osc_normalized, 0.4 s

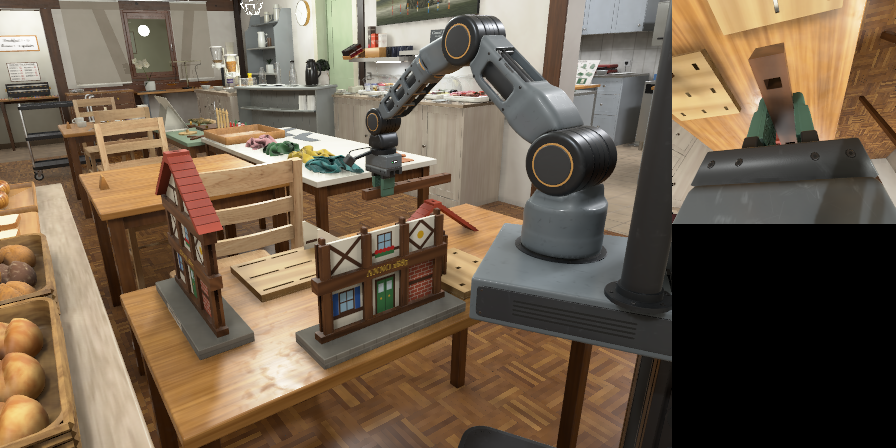R 522 -240 169, 0 0 -100, 87 -49 0, 24. Base. Camera 25 930 521, 46 -82 -33, -88 -47 -4

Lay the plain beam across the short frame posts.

[-0.159, 0.621, 0.168, 0.002, -0.005, 0.010, 0.99, 0.000, 0.000, 0.000]
